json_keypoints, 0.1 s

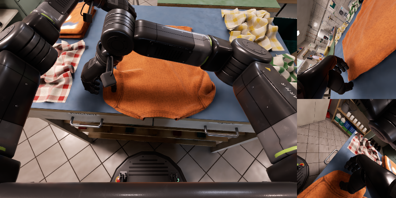R 363 148 893, 0 -10 -100, 1 100 -10, 43, tips 15 18 124, 21 76 125, 3 76 125, -13 76 122, -28 78 109. L 717 105 889, 34 -12 -93, -2 99 -14, 40, tips 15 -19 124, 21 -75 125, 4 -75 125, -13 -75 122, -28 -77 110. Base. Head 0 56. Camera 113 1 1297, 47 0 -88, 0 -100 0
{"right": {"points": [363.3, 159.3, 1012.5, 362.7, 116.3, 896.1, 363.2, 179.0, 890.0], "thumb": [14.9, 17.8, 124.2], "index": [21.1, 75.8, 125.3], "middle": [3.5, 75.9, 125.2], "ring": [-12.7, 76.3, 121.6], "little": [-27.6, 78.5, 109.1]}, "left": {"points": [675.8, 120.0, 1000.4, 716.4, 135.1, 884.5, 717.8, 75.4, 892.9], "thumb": [15.0, -19.5, 124.3], "index": [21.2, -74.8, 125.1], "middle": [3.8, -74.8, 125.3], "ring": [-12.8, -74.8, 121.6], "little": [-27.8, -77.2, 109.6]}, "base": [0.0, 0.0, 0.000], "head": [-0.002, 0.979]}

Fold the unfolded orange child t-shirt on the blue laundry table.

{"right": {"points": [363.2, 158.5, 1001.5, 362.6, 116.8, 884.6, 363.0, 179.9, 879.2], "thumb": [15.0, 17.9, 124.3], "index": [21.0, 75.9, 125.3], "ring": [-12.7, 76.4, 121.6], "little": [-27.5, 78.0, 109.1]}, "left": {"points": [675.1, 118.4, 991.8, 716.1, 135.8, 876.4, 718.1, 75.7, 883.9], "thumb": [15.1, -19.3, 124.3], "index": [21.1, -75.0, 125.1], "middle": [3.8, -75.0, 125.3], "ring": [-12.8, -74.5, 121.6], "little": [-27.8, -76.6, 109.6]}, "head": [0.000, 0.978]}
